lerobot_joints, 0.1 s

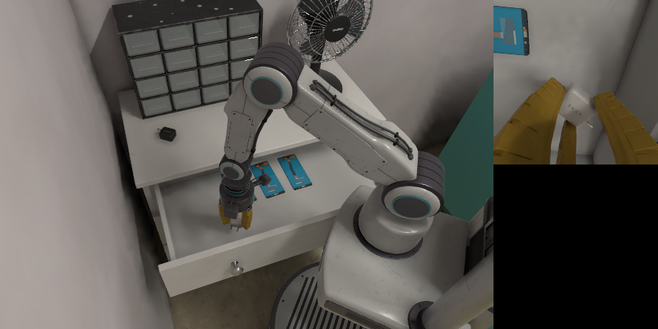R joints -6 52 119 8 -65, 422 39 81, 1 0 -100, -95 32 -1, 41. Torso joints 505. Camera 168 519 959, 28 -58 -76, -90 -43 1
{"j1.pos": -6.0, "j2.pos": 52.3, "j3.pos": 119.2, "j4.pos": 8.2, "j5.pos": -65.4, "grip.pos": 40, "t1.pos": 505.0}

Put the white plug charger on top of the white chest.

{"j1.pos": -6.1, "j2.pos": 43.6, "j3.pos": 120.3, "j4.pos": 16.3, "j5.pos": -66.8, "grip.pos": 21, "t1.pos": 505.0}
